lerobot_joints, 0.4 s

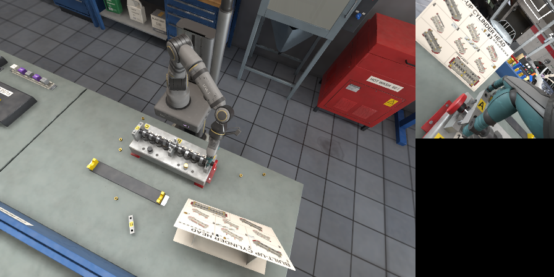R joints -29 11 32 104 -47 55 83, 369 331 196, 0 -1 -100, 100 0 0, 52, tips 13 -6 105, 13 79 106, 6 38 52. Torso joints 563. Base. Camera 719 383 990, -47 -11 -87, -41 91 10
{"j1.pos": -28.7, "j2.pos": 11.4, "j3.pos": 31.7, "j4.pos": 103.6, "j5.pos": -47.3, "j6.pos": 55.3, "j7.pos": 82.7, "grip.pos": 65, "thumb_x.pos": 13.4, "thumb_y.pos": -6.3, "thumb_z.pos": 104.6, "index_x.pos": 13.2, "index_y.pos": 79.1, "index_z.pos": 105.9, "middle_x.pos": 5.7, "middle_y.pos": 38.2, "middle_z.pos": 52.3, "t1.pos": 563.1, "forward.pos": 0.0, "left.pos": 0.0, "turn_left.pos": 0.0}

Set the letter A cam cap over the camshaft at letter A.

{"j1.pos": -29.5, "j2.pos": 12.8, "j3.pos": 31.3, "j4.pos": 104.3, "j5.pos": -49.6, "j6.pos": 54.9, "j7.pos": 84.7, "grip.pos": 46, "thumb_x.pos": 13.6, "thumb_y.pos": 3.4, "thumb_z.pos": 106.6, "index_x.pos": 12.6, "index_y.pos": 69.5, "index_z.pos": 106.8, "middle_x.pos": 5.7, "middle_y.pos": 38.3, "middle_z.pos": 52.2, "t1.pos": 563.1, "forward.pos": 0.1, "left.pos": 0.1, "turn_left.pos": 0.0}
